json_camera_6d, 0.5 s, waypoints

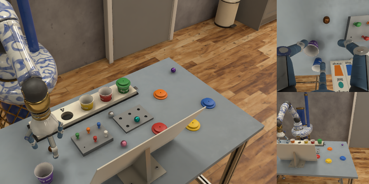R -312 189 1019, -1 77 63, 100 -3 5, 87, tips 0 -51 146, 45 26 146, -45 26 146. Base. Camera 949, 4 -75 -66
{"arm": {"position": [-0.312, 0.189, 1.019], "rotation": [-0.055, -0.632, 0.773, 0.998, -0.028, 0.049], "gripper": 0.087, "thumb": [0.000, -0.051, 0.146], "index": [0.045, 0.026, 0.146], "middle": [-0.045, 0.026, 0.146]}, "base": [0.000, 0.000, 0.000]}

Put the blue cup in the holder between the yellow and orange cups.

{"arm": {"position": [-0.267, 0.280, 0.952], "rotation": [-0.016, -0.601, 0.799, 1.000, -0.021, 0.005], "gripper": 0.088, "thumb": [0.000, -0.052, 0.146], "index": [0.045, 0.026, 0.146], "middle": [-0.045, 0.026, 0.146]}, "base": [0.000, 0.000, 0.000]}
